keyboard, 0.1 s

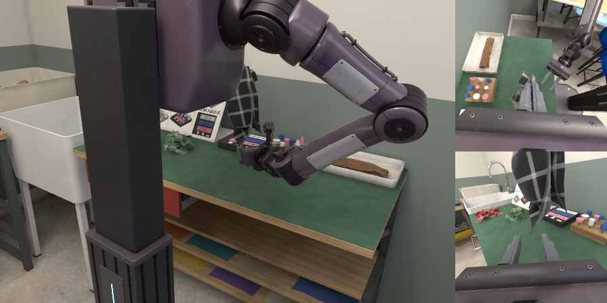R 70 437 1082, -35 20 91, 93 0 36, 37. L 49 200 1194, 55 74 -37, -56 0 -83, 2. Base. Camera 1404, 1 38 92, 100 -2 0

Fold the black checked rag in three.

R> a3 f1 w7 x3 L> x2
